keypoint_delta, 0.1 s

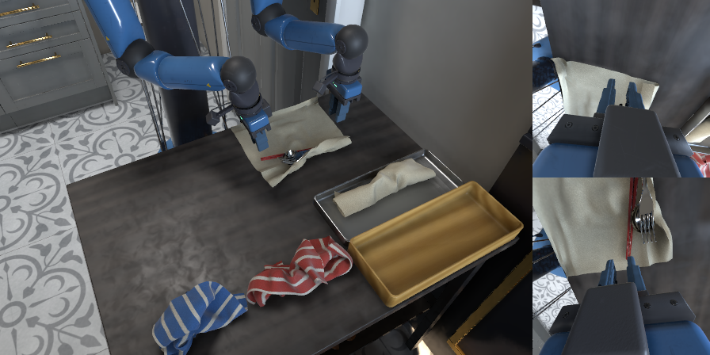R -21 730 749, 18 98 10, 46 1 -89, 22. L 190 736 865, -2 100 4, 46 5 -89, 22. Base. Camera 790, 0 76 65, 100 1 0

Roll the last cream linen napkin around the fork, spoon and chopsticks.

R517504465500500499500500499 L517505472499501504499499504 B500500500
